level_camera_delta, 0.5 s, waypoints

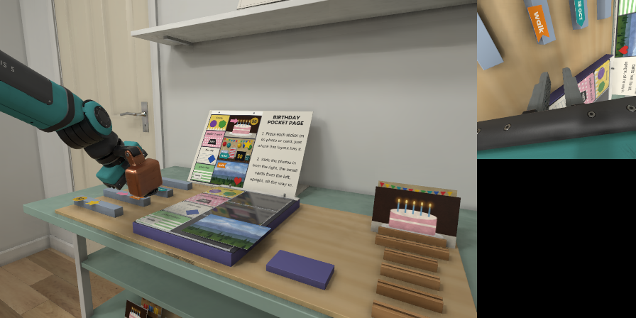R -239 214 707, 35 77 53, 40 -64 66, 20. Camera 288, 0 19 98, 100 0 0

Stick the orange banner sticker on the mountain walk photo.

R452524535515498493500
